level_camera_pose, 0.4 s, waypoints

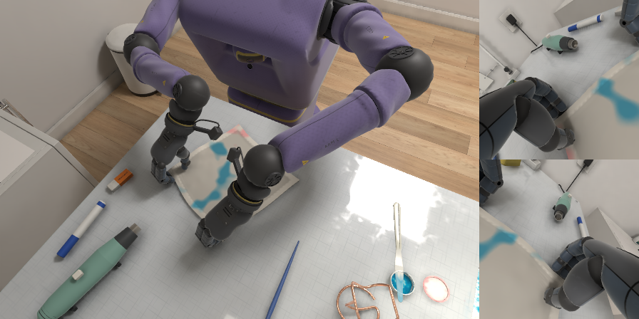R -178 594 350, 1 100 -1, -77 0 -64, 28, tips 16 18 106, 26 61 107, 7 61 107. L -65 594 205, 0 100 1, 78 0 63, 30, tips 17 -17 106, 26 -62 106, 7 -62 106. Camera 1366, -4 84 54, 100 5 0
R456649337501600499423500436028t500500500i500500500m500500500 L484649301500600501578500563030t500500500i500500500m500500500

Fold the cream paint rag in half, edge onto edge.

R456649338500600499423499436015t500506500i500492500m500492500 L485649302500600500578500563018t500494500i500507500m500507500
